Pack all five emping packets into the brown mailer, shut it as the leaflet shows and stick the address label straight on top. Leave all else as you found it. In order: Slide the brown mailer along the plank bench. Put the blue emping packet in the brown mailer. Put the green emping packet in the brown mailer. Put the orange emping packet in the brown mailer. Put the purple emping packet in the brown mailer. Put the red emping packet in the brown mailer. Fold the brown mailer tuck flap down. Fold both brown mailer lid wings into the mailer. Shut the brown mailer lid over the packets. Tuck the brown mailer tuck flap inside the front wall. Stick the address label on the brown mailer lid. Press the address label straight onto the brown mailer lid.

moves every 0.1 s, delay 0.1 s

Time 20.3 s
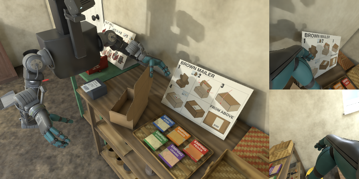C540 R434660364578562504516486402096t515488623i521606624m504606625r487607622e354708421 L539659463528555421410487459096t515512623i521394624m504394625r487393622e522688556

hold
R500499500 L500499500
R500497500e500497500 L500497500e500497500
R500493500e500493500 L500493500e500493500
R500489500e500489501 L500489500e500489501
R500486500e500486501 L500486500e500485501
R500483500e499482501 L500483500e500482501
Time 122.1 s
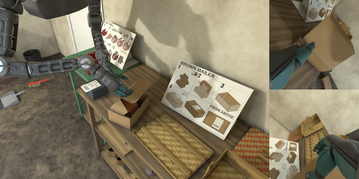C540 R494646424573551545533531411063t515509624i521588625m504586625r487588622e361612411 L461680461476530407417444503030t555397574i527357596m504347602r483355598e429624588

R507506517474483512500t500505500i500499500m500499500 L502500499
R506506517475483512500t500499500i501500500m501500500e527495492 L503500499
R506506516475484513500t500505500i500496500m500498500e529495493 L502501499
R507506517474484513500t500499500i500498500m500499500 L502500499
R506507518474483512500 L502500499
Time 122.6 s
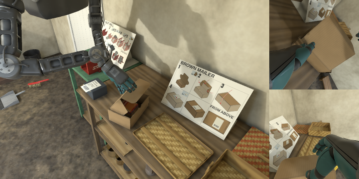C540 R496651433541586529560498420056t515512625i521584625m504583625r488583622e375609407 L463681460476530407417444503030t555397574i527357596m504347602r483355598e430624588

R506507518475483512500 L502500499
R506507516477485512500
R505506513481488509500 L502500499
R502504510487491506500 Li499501501m500501501
R501502505493496503500e510497500 L501500499
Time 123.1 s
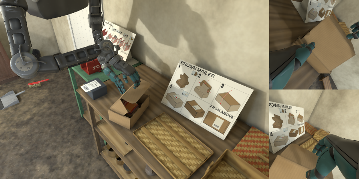C540 R498655440518598496582483445056t515512625i521582626m504583625r488583622e390609409 L463681460477530407417445503029t555397574i527357597m504347602r483355598e430624587

R501501502498499501500e505498499 Li499501502m500499500
Lm500500501
Lm501499499
Li500499499
Li500498498m501500499
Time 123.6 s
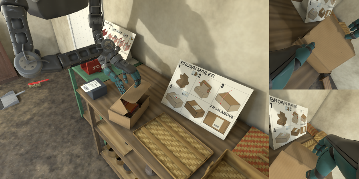C540 R498656441515598491584482449056t515512625i521582626m504583625r488583622e393608409 L464681460477530407417445503029t555397574i526358599m504347603r483355598e430625587

L500500499
L500500499500501500500i500498498
Li500500499
Li500501501
Li500501500
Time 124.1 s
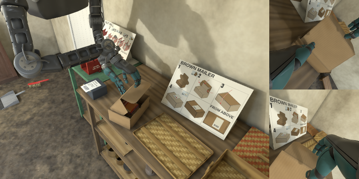C540 R498656441515598491584482449056t515512625i521582626m504583625r488583622e393608409 L464680460476530408417445504030t555397574i527356597m505347602r483355598e431625587

Li500499499
R500505499
R501513499 Li500499499m500501501
R502519499500501500500 Lm500499500
R503521499
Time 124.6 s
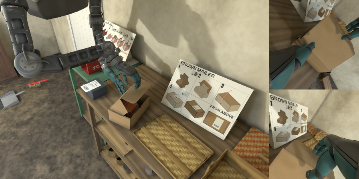C540 R499660441515598491584482449056t515512625i521582626m504583625r488583622e392609409 L463681460476530408417444504029t555397574i527357597m505347602r483355598e431625587

R502518499501501502500
R501511499503500505500 Lm500499498
R501507499505500508500 Lm500500499
R500507500505500509500 Lm500501500
R498508501504500507500
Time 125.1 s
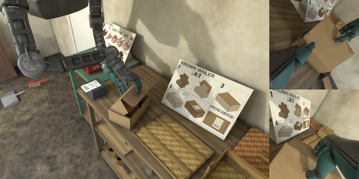C540 R499667441507600496585492448056t515512625i521582626m504583625r488583622e394610411 L464681460476530408417444504030t555397574i527356597m504346601r483355598e431625587

R496509502503500505500m500499500
R494510503e500500500 Lm500499500
R493511504500500500500 Li501500500m500499500
R493512504498500496500i500499500m500498500
R494513504495500492500 Lm500499498
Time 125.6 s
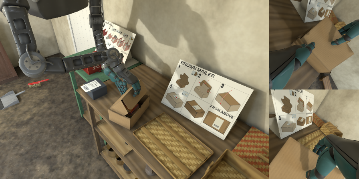C540 R497670442502600499585498447057t515512625i521583625m504583625r488583622e395610412 L464680460476530408417444504030t555397574i526356597m504347602r483355598e431625587

R498517501497500496500i500498500
R505522497503500505500m500497500
R509522494506500510500i500497500 Lm501500500
R508517495506500510500 Lm501501501
R506515497506500510500r500499499
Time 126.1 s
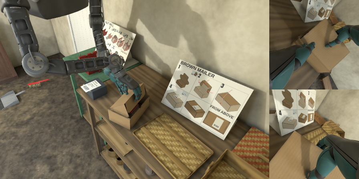C540 R499679441499600500585501447058t515510624i521583625m504584626r487584622e396612415 L464681460476530408417444503030t555397574i527357597m504346601r483355598e431625587

R505515497506500510500t501504500m500498500r500494500
R505515497506500510500t501508500i500496500e517495504 Li499500500m501501501
R504514497506500509500r500499500 Lm501501502
R503511498504500507500 Lm501501502
Rm500498499 Lm501500501
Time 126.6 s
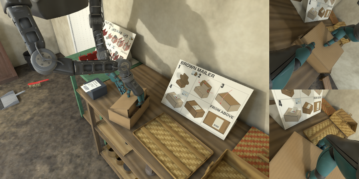C540 R501685440481597512583522449057t514510624i521582626m504583626r487582622e405609417 L464681459476530408417444503029t555397574i526357597m504347603r483355598e431625587

R499504500t502507500i500498500 L500500500m501500500
Rt502506500m500499499 Lm501499499
Rm500499500
R500503500499500497500t501503500i500499500r500499500
R502503498497500495500t499500500i500499500m500499500r500499500 Lm502499498
R503503498495500493500t500499500i500502500m500502500r500502500
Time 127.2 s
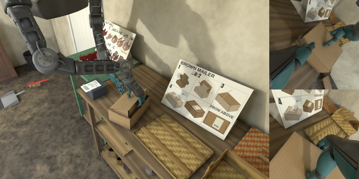C540 R502686439480597512583523449059t514509624i521583626m504584625r487583622e407609417 L464680459476530408417444504029t555397574i526357597m504347603r483355598e431625587

R503504498494500491500t500498500i500504500m500504500r500505500
R502506498494500490500t501494501i500510500m500510500r500510500
R503506497494500490500t501492501i500511500m500511500r500511500
R503505498494500490500t501492501i500507500m500507500 Lm501499499
R502505498494500491500t502494500
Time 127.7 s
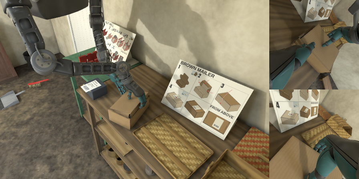C540 R504687438492600505585509448074t514502624i521591626m504591626r487591622e404611418 L464681460476530408417444504029t555397574i526357597m505347602r483355598e431625587

R501505499495500491500
R501505499495500492500t501498499
R500505500495500492500t501500499
R499505501496500493500t501502500 Lm501498498
R499504501497500495500t501504500
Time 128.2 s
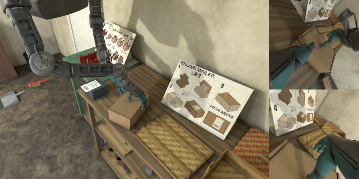C540 R506689437507600496585492448087t515493624i521596626m504596626r487596622e400613420 L464681459476530408417444504030t555397574i526357597m504347602r483355598e431625587

Rt502506501
Rt503508501
R499506499498500498500t504509501
Rt504509501
Rt504510501
R499500498t502517501i500490500m500488500r500488500e499499497
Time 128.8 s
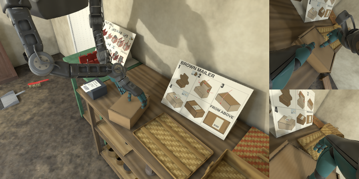C540 R506688437511599494585488448087t513493623i521596626m504596626r487596622e399614420 L464681459476530408417444504030t555397574i526357597m504346602r483355598e431625587

R498489497499501498500t502516501
R495480495502505498500t500514501i500490500m500488500r500489500
R488477492507509499500t499510500i500490500
R480484487512514500500t500504500m500495500r500495500
R475490483515517500500t500502500i500496500m500495500r500495500
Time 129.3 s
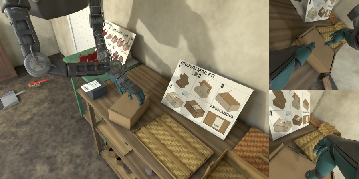C540 R503682436511599498581489442055t515512625i521583626m504582626r487583622e396613416 L464680460476530408417444504030t555397574i526357597m505346601r483355598e431625587

R472494482517519500500i500498500m500499500
R470495481519520501500t500508499i500495499m500497499e471496488 Lm501500500
R469495480520521501500t500502499i500497499e470495487
R468495479520522501500t500508499i500495499m500496499e469494489 Lm500501500
R466496482520522502500t500498500i500502500m500500501
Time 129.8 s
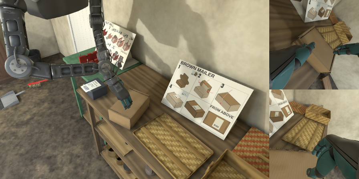C540 R488678427515596525555513418042t515519624i521575625m504577625r487578622e380612410 L464680460476530408417444504030t555397574i526357597m505345601r483355598e432625587

R466497484520521502500m500501501 Lm499501501
R464500489520521501500
R461502495519522501500
R458506505519521502500
R457510515519519501500e461492502
